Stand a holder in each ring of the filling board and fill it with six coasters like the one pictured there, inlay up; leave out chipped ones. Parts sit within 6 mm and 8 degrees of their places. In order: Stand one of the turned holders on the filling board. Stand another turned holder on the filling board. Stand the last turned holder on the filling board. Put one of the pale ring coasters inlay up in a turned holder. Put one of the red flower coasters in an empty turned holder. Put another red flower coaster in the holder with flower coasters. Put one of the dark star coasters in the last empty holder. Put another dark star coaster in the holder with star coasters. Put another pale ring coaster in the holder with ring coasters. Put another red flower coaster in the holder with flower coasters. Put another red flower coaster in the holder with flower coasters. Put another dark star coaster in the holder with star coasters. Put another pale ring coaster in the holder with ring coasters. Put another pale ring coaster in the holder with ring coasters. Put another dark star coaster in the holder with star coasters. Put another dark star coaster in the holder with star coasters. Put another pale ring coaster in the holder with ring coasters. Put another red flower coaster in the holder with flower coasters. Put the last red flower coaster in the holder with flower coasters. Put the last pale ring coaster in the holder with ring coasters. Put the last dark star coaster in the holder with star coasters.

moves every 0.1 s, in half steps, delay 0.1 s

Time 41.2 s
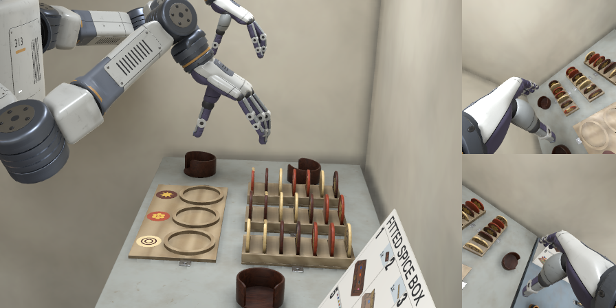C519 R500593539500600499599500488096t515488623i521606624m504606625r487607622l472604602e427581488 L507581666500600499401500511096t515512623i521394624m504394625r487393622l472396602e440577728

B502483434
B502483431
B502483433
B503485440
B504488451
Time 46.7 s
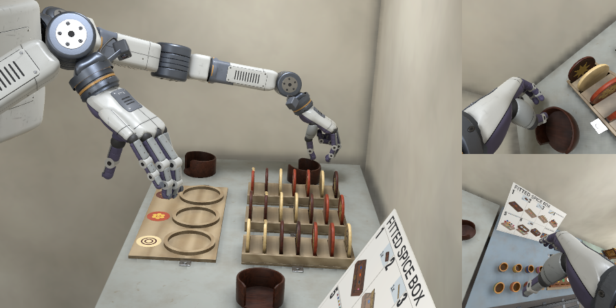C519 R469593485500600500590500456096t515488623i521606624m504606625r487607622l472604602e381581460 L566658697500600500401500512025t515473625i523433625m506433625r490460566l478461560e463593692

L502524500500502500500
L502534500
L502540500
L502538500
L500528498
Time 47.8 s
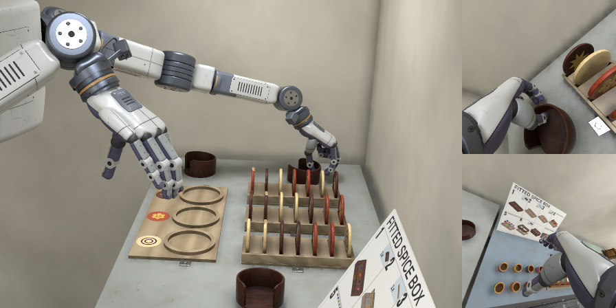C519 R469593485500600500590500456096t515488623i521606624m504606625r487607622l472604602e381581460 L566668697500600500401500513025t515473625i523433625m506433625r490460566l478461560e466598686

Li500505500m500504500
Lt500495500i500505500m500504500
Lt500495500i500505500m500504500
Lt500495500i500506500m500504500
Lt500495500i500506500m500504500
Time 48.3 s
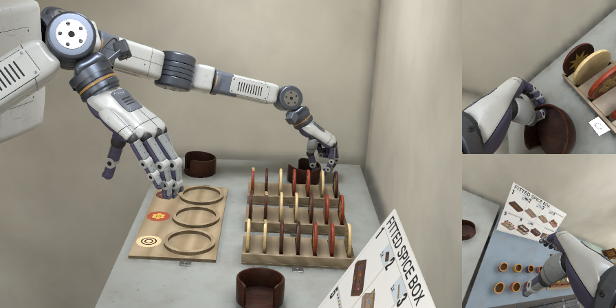C519 R469593485500600500590500456096t515488623i521606624m504606625r487607622l472604602e381581460 L566668697500600500401500513008t515465625i523442626m506440625r490460566l478461560e466598686

Lt500495500i500506500m501504500
Lt500495499i500505499m501504500
Lt500499499i500502499m500505500
Lt500497499i500503499m499500500
Lt501491498i499505499m499502499r500500499l501500499
Lt502485496i498506498m500503498r500500497l501500497
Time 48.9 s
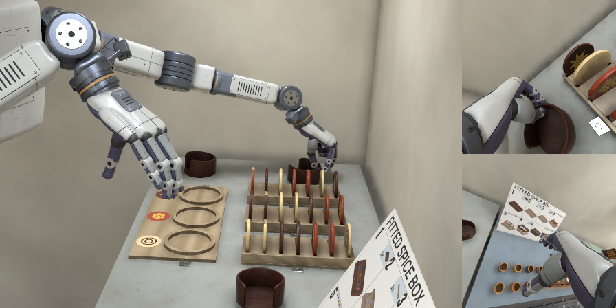C519 R469593485500600500590500456096t515488623i521606624m504606625r487607622l472604602e381581460 L566668697500600500401500513001t515462625i524447626m506445626r490460566l478461560e466598686

Lt501487496i498506498m500504498
L500494500r500500497l501500497
L500484500i499507497r500500497l501500497
L500460502t502489496
L500430500r500500497l500500498
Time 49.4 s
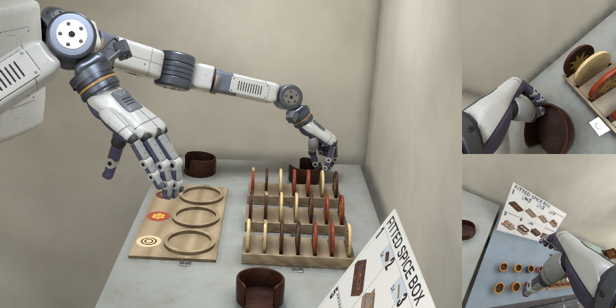C519 R469593485500600500590500456096t515488623i521606624m504606625r487607622l472604602e381581460 L566666697500600500401500513000t514460625i524447626m506445625r490460562l479461556e465597687

L498406500t502488496r500499497l500500498
L498394499t502486495i498507498m500505497l500500498
L487402491500498500500t502485495m500506497r500499498l500499498e478450545
L471420474500494500500t502484494i497508497r500499498
L448452455500488500500
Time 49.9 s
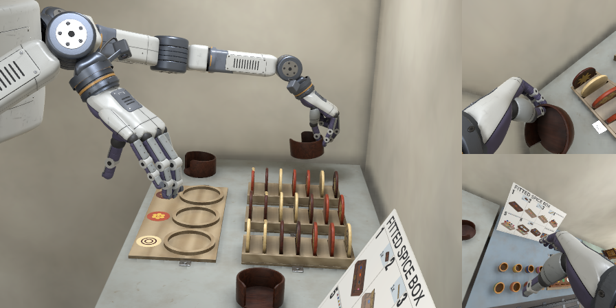C519 R469593485500600500590500456096t515488623i521606624m504606625r487607622l472604602e381581460 L566644697500600500401500512000t515460625i525448626m506445625r490459558l479460552e461587697

L425478438500484500500r500499499l500499499
L412494425500480498500t503484494
L405500416500480498500
L405500414500480498500r499499499l500499500
L405500414500478500500
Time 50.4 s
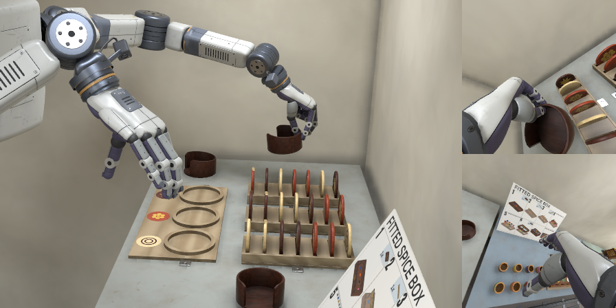C519 R469593485500600500590500456096t515488623i521606624m504606625r487607622l472604602e381581460 L547638681502600502400502498000t514460625i524447626m507445625r490458557l478459551e446574712

L405500414498478500500
L407500416498478499500
L405500416500478498500
L405500414500478500500
L405500414500478500500
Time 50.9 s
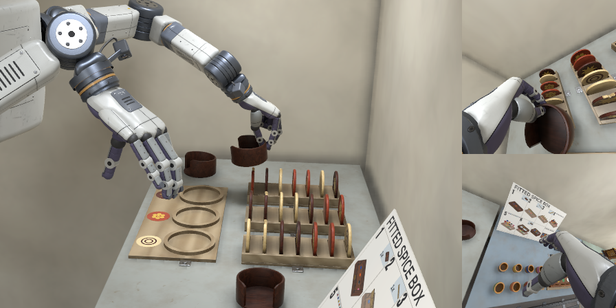C519 R469593485500600500590500456096t515488623i521606624m504606625r487607622l472604602e381581460 L522638659504600502402504479000t514460625i524447626m507445625r490458556l478458551e442569714

L405500414500478500500
L408504418500478500500
L415508422500480500500e545572456
L431522437500484500500
L455542458500490500500
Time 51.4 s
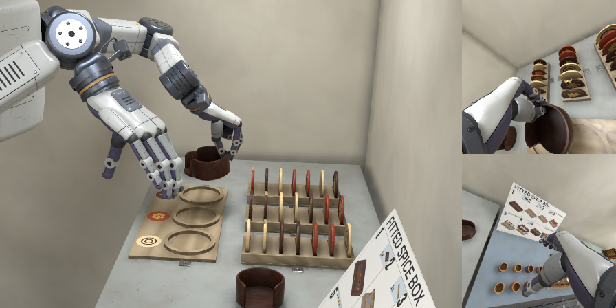C519 R469593485500600500590500456096t515488623i521606624m504606625r487607622l472604602e381581460 L498638639505600502408506461000t514460625i524447626m507445625r490458556l478458551e450583708

L476564479
L492574492500498502500
L499568496
L500552500
L500532500
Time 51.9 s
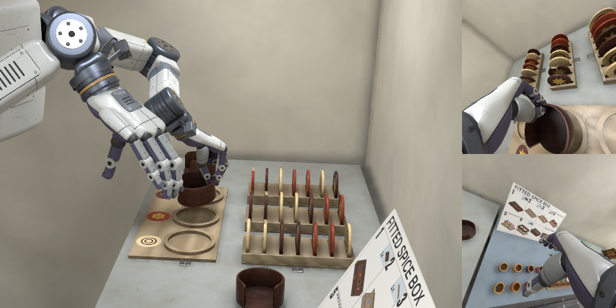C519 R469593485500600500590500456096t515488623i521606624m504606625r487607622l472604602e381581460 L492653633505600503410506456000t515460625i524447626m507445625r490458556l478458551e453595702

L500514500
hold
hold
L500502498500496498500
L498504499499492494500
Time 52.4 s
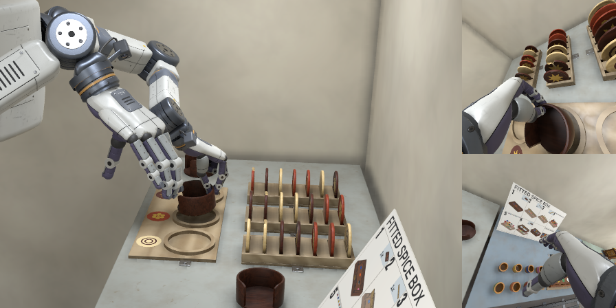C519 R469593485500600500590500456096t515488623i521606624m504606625r487607622l472604602e381581460 L492657633505600503410506456000t515460625i524447626m507445625r490458556l478458551e452596701

L497506497499492494500
L498506499501494496500
L498510499
L498514499500500498500
L498514499
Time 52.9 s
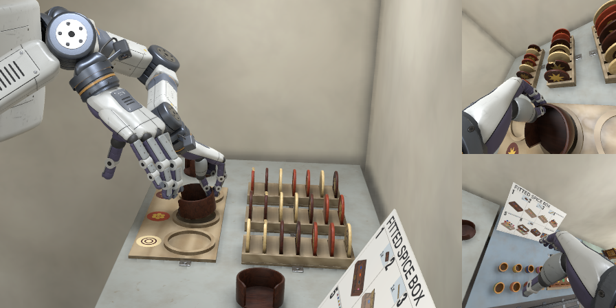C519 R469593485500600500590500456096t515488623i521606624m504606625r487607622l472604602e381581460 L492659632509600503413509452000t515460625i524447626m507445625r490458556l478458551e452599700

L496514499
L495510497499500502500
L495506497497500505500
L500508500496500509500
L502512501495500512500
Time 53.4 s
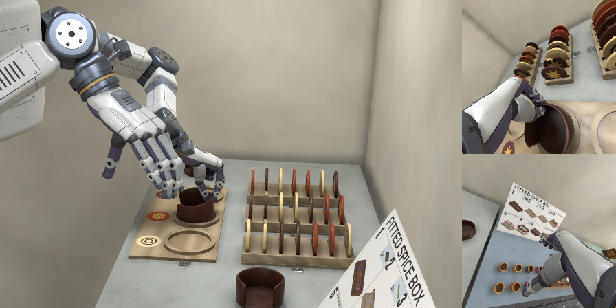C519 R469593485500600500590500456096t515488623i521606624m504606625r487607622l472604602e381581460 L491662632508600502413508452000t515459624i524447626m507445625r490458556l478458551e452600699

L505514503493500514500
L507514502494500516500
L507512502493500514500
L504508501494500510500
hold
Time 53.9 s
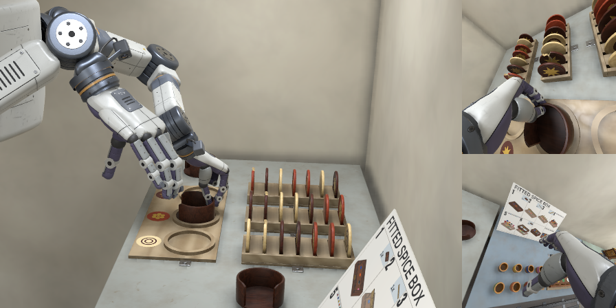C519 R469593485500600500590500456096t515488623i521606624m504606625r487607622l472604602e381581460 L492665632496600497413495451000t515459624i524447626m507444625r490458556l478458551e452598701

L500500500
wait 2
Lt502493497i499505498m499504498
L500500500t500499500i500500501m500501500
Lt500502500i500498500m500498500
Lt500504500i500496500m500496500
Lt500510500i501489499m500489500r500501502l500501501
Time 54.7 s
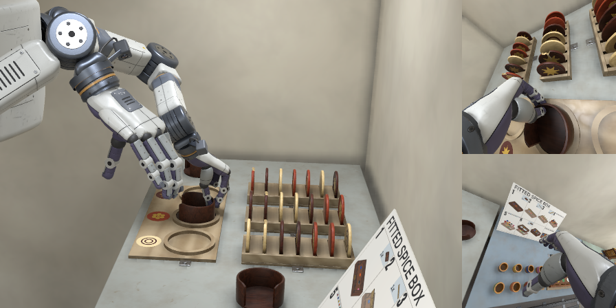C519 R469593485500600500590500456096t515488623i521606624m504606625r487607622l472604602e381581460 L492666633495600495413493451002t514461625i524445626m507443625r490458556l478458551e452598701

Lt501513500i500484500m500487500r501503503l501502505
Lt501510500i500490499m500493500r500502506l500501503
Lr500501504l501501505
Lt500501500i500501500r500500503l501501504
Li500501500r500500502
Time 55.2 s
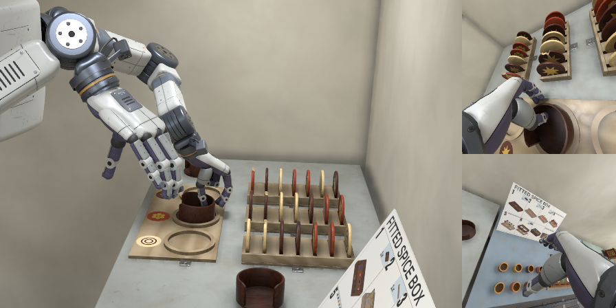C519 R469593485500600500590500456096t515488623i521606624m504606625r487607622l472604602e381581460 L492666633495600495413493451027t515474624i524432625m506432625r490460562l478460556e452598701

Lr500500502l500501502
Lr500500502
L500498500r500500502l500500501
L500496500r500500502
L500484500
L500468500
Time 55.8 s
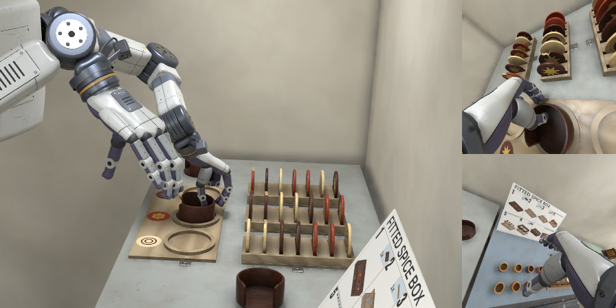C519 R469593485500600500590500456096t515488623i521606624m504606625r487607622l472604602e381581460 L492665633495600495413493451026t515474625i524433625m506432625r490460565l478461559e452597701

L500444502
L499420506
L498416527502500500500
L498436560
L499464595502498500500
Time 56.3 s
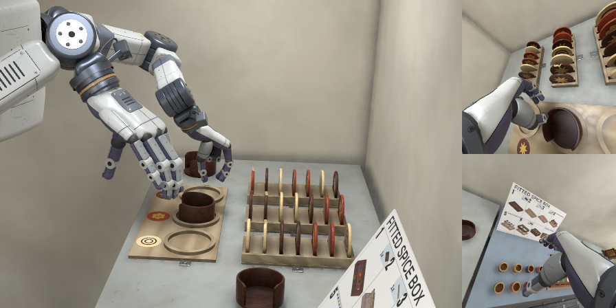C519 R469593485500600500590500456096t515488623i521606624m504606625r487607622l472604602e381581460 L492648636495600496413494451026t515474625i524433625m506432625r490460566l478461559e451590705

L497484622501496498500
L497496632
L498498634501498498500e427362528
L498498636501496498500
L499500638501496498500
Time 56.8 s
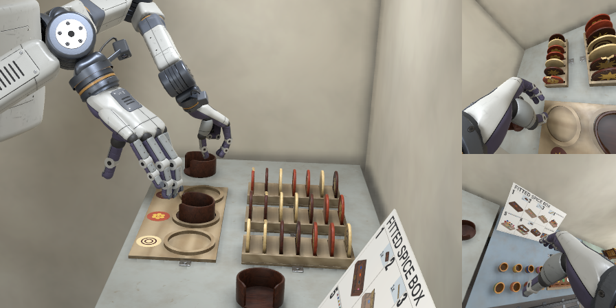C519 R469593485500600500590500456096t515488623i521606624m504606625r487607622l472604602e381581460 L492645668497600497414496449026t515474625i524433625m506432625r490460566l478461559e435557717

L497500639501496498500
L497500637503498497500
L498502634503498497500
L500506626501498498500
L499522603501496498500
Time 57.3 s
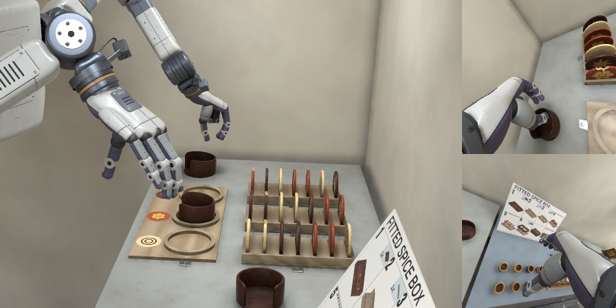C519 R469593485500600500590500456096t515488623i521606624m504606625r487607622l472604602e381581460 L491646703499600499415499447026t515474625i524433625m506432625r490460566l478461559e422536716

L500546568
L500560535
L501554512502500500500
L500536502
hold
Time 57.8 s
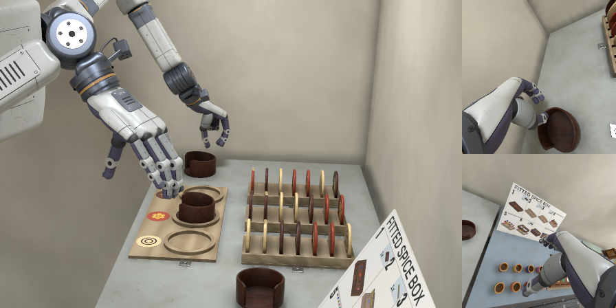C519 R469593485500600500590500456096t515488623i521606624m504606625r487607622l472604602e381581460 L491657716500600500416499446026t515474625i524433625m506432625r490460566l478461559e423541718

L500502500
hold
hold
L500512500
L500524498500502500500
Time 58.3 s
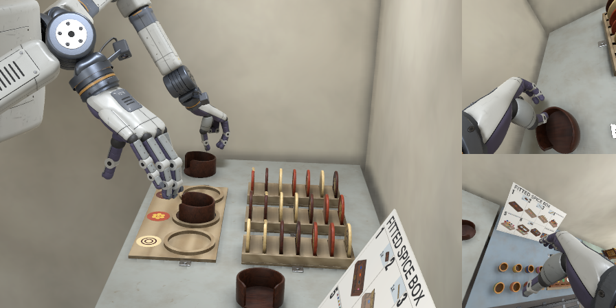C519 R469593485500600500590500456096t515488623i521606624m504606625r487607622l472604602e381581460 L491658716500600500416500446026t515474625i524433625m506432625r490460566l478461559e424543719

L500536498
L500540500500502500500
L502536501
L500528500
L500514500
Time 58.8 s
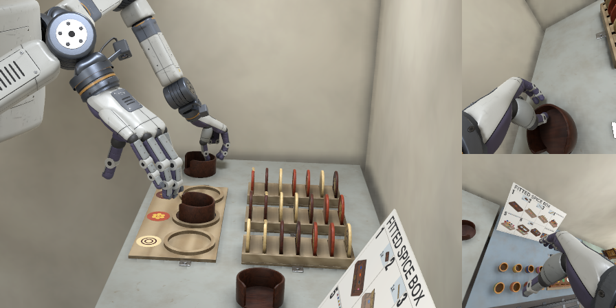C519 R469593485500600500590500456096t515488623i521606624m504606625r487607622l472604602e381581460 L491667716500600500415500447026t515474625i524433625m506432625r490460566l478461559e427550719

hold
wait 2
Lt500494500i500505500m500505500
hold
Lt500494500i500505500m500505500
Lt500495500i500505500m500505500
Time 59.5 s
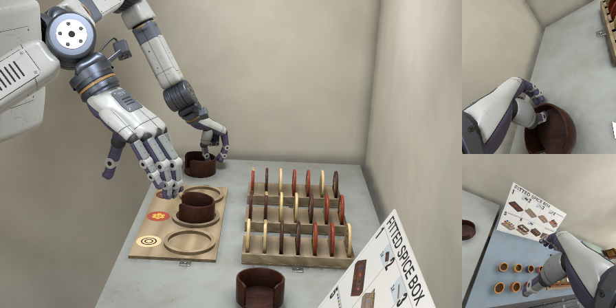C519 R469593485500600500590500456096t515488623i521606624m504606625r487607622l472604602e381581460 L491668716500600500415500447018t515470625i524436625m506436625r490460566l478461559e427551719

Lt500495500i500505500m500505500
Lt500495500i500505500m500505500
Lt500495500i500505500m500505500
Lt500495500i500505500m500505500
Lt500494500i500505500m500505500
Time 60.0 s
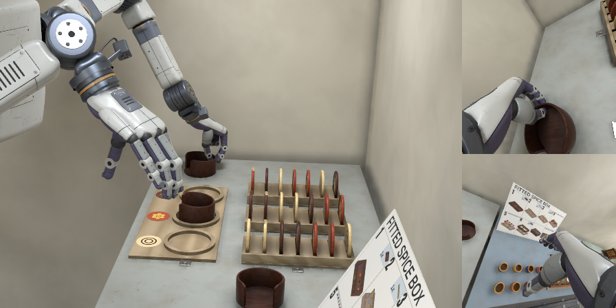C519 R469593485500600500590500456096t515488623i521606624m504606625r487607622l472604602e381581460 L491668716500600500415500447004t515463625i524444626m506443625r490460566l478461559e427551719

Lt500496498i499502499m500501499
Lt501490496i498504498m499503498r500499499l501500499
Lt501485494i498506497m499505496r500500497l501500497
L500496500t501484494i498507497m499507496
L500484500r500500497l501500497
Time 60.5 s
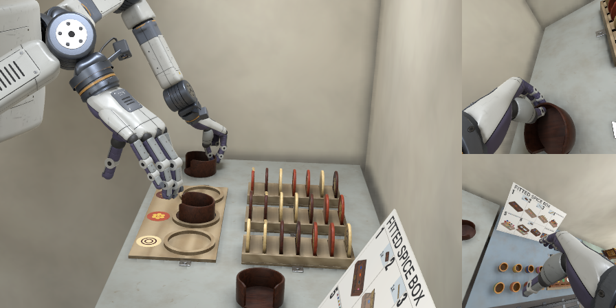C519 R469593485500600500590500456096t515488623i521606624m504606625r487607622l472604602e381581460 L491668716500600500415500447000t515460624i524445625m506445625r490460565l479461558e427551719

L501466494m500506497r500500497l501500497
L501448485500502500500r500500497
L503446462500508498500
L506462431500514498500r500499497l500500498
L507482402501520498500
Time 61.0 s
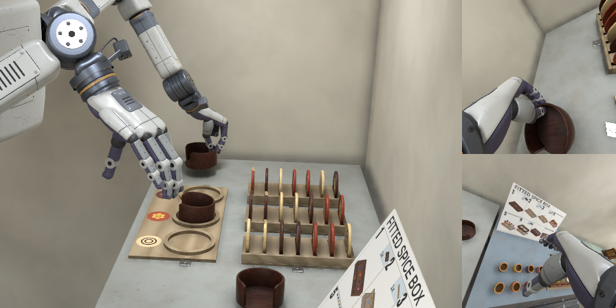C519 R469593485500600500590500456096t515488623i521606624m504606625r487607622l472604602e381581460 L491659713500600500414500449000t515460624i523446625m506445625r490460560l479461554e424545719

L509494387501522498500
L510498382501524496500r499499498l500499499
L510500382501524496500
L508500383501522496500
L507502387501522498500r500499499l500499499
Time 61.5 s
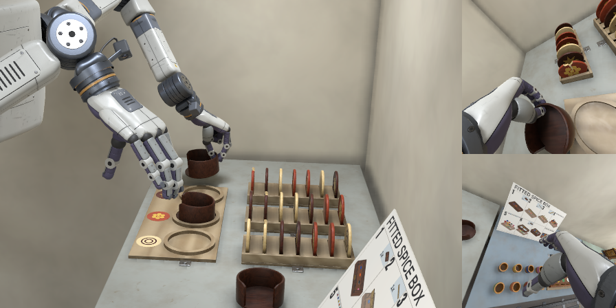C519 R469593485500600500590500456096t515488623i521606624m504606625r487607622l472604602e381581460 L494656685504600501406504467000t515460624i523446625m506445625r490459557l479460552e428551719

L508504407500518498500
L505508437500512498500
L503506468500506500500r500498499l500499500
L499504488500504500500
hold
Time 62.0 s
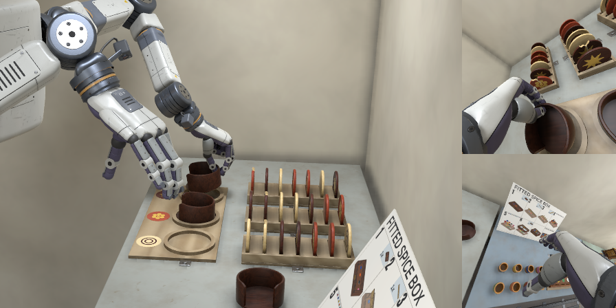C519 R469593485500600500590500456096t515488623i521606624m504606625r487607622l472604602e381581460 L495657664506600501402506479000t515460624i523446625m506445625r490458556l478459551e436562718

hold
hold
L498500499497500497500
L495502497497500495500
L493506498496500493500
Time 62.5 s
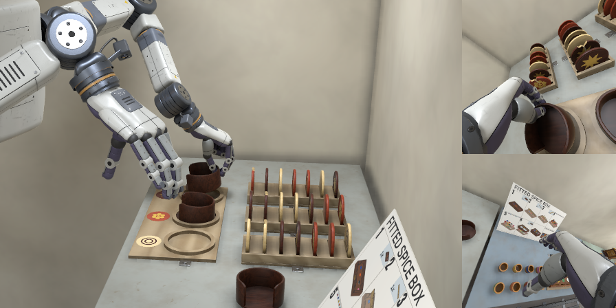C519 R469593485500600500590500456096t515488623i521606624m504606625r487607622l472604602e381581460 L495658664507600501402507480000t515460624i523446625m506445625r490457556l478458551e436562718

L494508499
L496512499
L500514498500500498500
L498514499
L494510501500500500500
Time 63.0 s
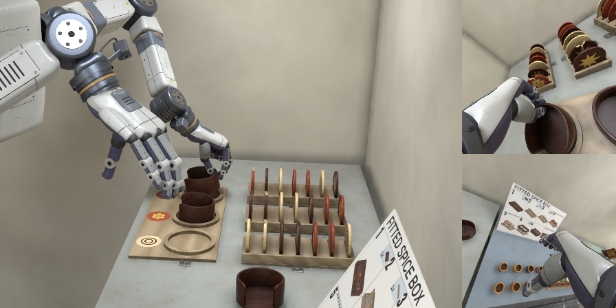C519 R469593485500600500590500456096t515488623i521606624m504606625r487607622l472604602e381581460 L494660663510599499402510480000t515460624i523446625m506445625r490457556l478458551e436563717

L492508500499500504500
L494508499499500506500
L500510500498500509500
L504512499499500513500
L508514500498500517500
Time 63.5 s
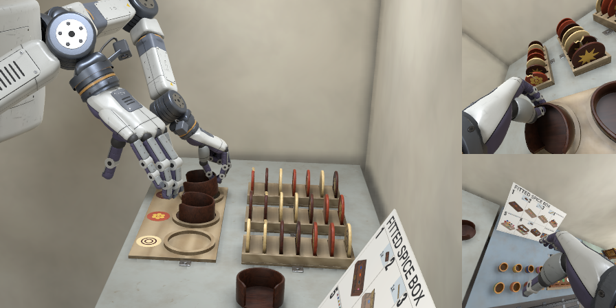C519 R469593485500600500590500456096t515488623i521606624m504606625r487607622l472604602e381581460 L493663663507600498402507480000t515460624i523445625m507445625r490457556l478458551e437564717

L508514500498500517500
L508510498497500513500
L506506499498500509500
L504502499497500505500
hold
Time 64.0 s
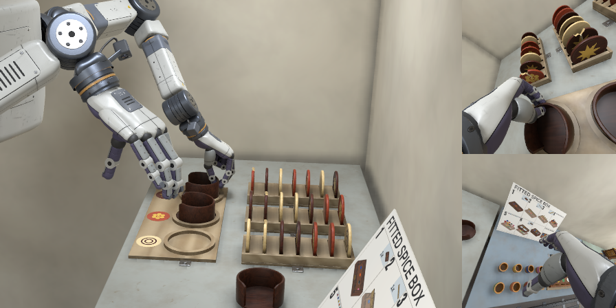C519 R469593485500600500590500456096t515488623i521606624m504606625r487607622l472604602e381581460 L495666663495600497402494480000t515460624i523445625m507445625r490457556l478458551e438565717

L500500500500500500500
hold
L500500500
Lt501493498i500504499m500503499
Lt501500500i500501500m500501500
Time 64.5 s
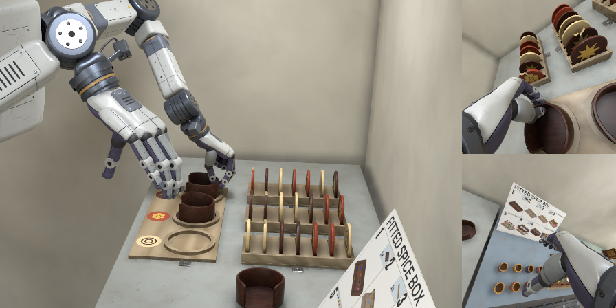C519 R469593485500600500590500456096t515488623i521606624m504606625r487607622l472604602e381581460 L495666663494600496402494480000t515460624i523445625m507445625r490457556l478458551e438566717

Lt500502500i500498500m500498500
Lt500504500i500496500m500496500
Lt500511500i501488500m500489500r500501502l500501501
Lt500512500i500489500m500489500r500504504l501502505
Lt500509500i500493500m500493500r500501505l500501503
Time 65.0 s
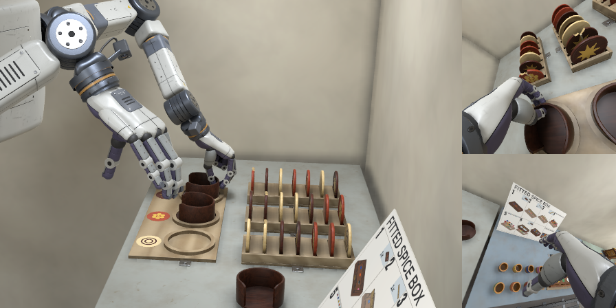C519 R469593485500600500590500456096t515488623i521606624m504606625r487607622l472604602e381581460 L495666663494600496402494480010t515465625i524440626m507440625r490457556l478458551e438566717

Lr500501503l501502503
Lt500501500r500499504l501502503
hold
Lr500499503l500500502
Lr500500502l500500501
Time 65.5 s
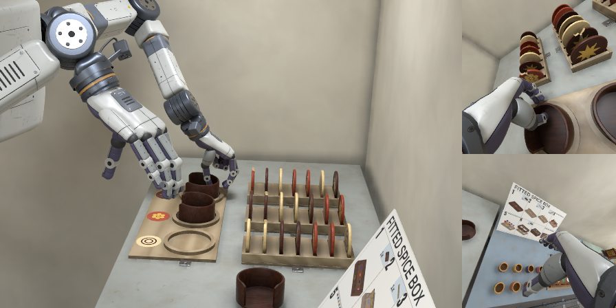C519 R469593485500600500590500456096t515488623i521606624m504606625r487607622l472604602e381581460 L495666663494600496402494480026t515474625i524433626m507433625r490459563l479462557e438566717

L500498500l500500501
L500496500r500501501l500500501
L500484500r500501501
L500468500l500499501
L498442500r500501501
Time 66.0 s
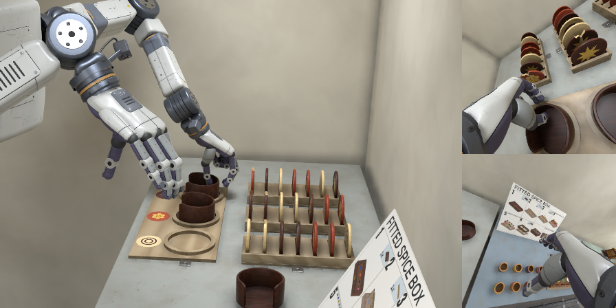C519 R469593485500600500590500456096t515488623i521606624m504606625r487607622l472604602e381581460 L495663663494600496402494480026t515474625i524433626m507433625r490459565l478462559e438565717

L498414500
L502400491
L507406471
L516432440
L527464407502500500500
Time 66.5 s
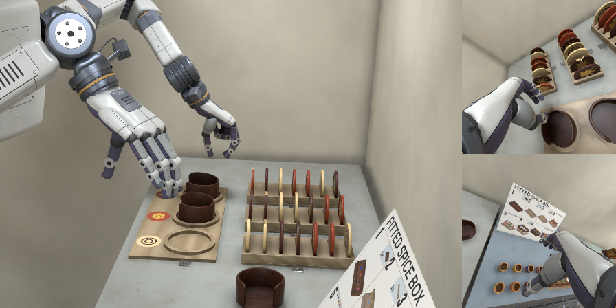C519 R469593485500600500590500456096t515488623i521606624m504606625r487607622l472604602e381581460 L496642660495600496402494480026t515474625i524433626m507433625r490460566l478461559e432555719

L535488382
L538498371
L538502369501500498500e599620418
L537502365
L536500368
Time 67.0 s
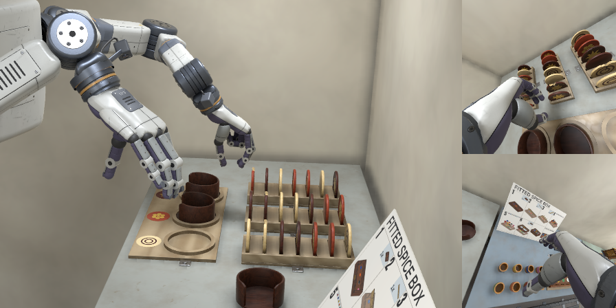C519 R469593485500600500590500456096t515488623i521606624m504606625r487607622l472604602e381581460 L505639629496600497402495480026t515474625i524433626m507433625r490460566l478461559e452581707

L536500368501502498500
L537500367
L537500365501500498500
L535500368e552526366
L535500368501500498500e542514368
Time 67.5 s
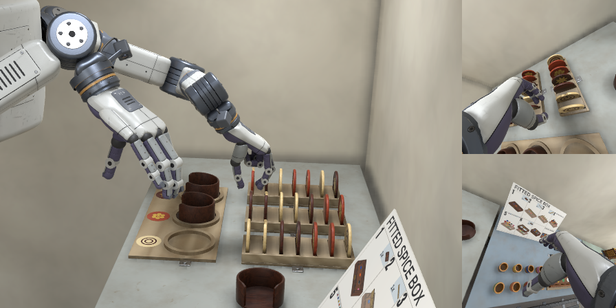C519 R469593485500600500590500456096t515488623i521606624m504606625r487607622l472604602e381581460 L515639595497600499402497480026t515474625i524433626m507433625r490460566l478461559e471600675

L535500368e532506369
L535500368e523498367
L537500367499500496500
L538500369
L532510379
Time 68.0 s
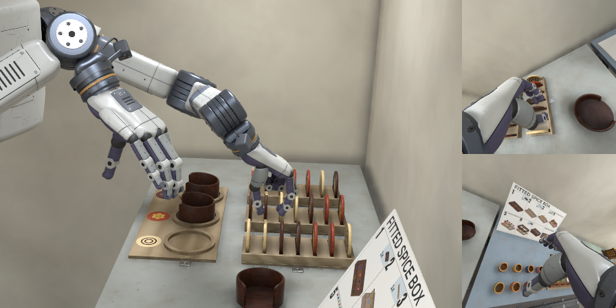C519 R469593485500600500590500456096t515488623i521606624m504606625r487607622l472604602e381581460 L525639557498600500402498480026t515474625i524433626m507433625r490460566l478461559e479600632

L528526403501500498500
L519550434
L511574469
L504580493498500499500
L503566503
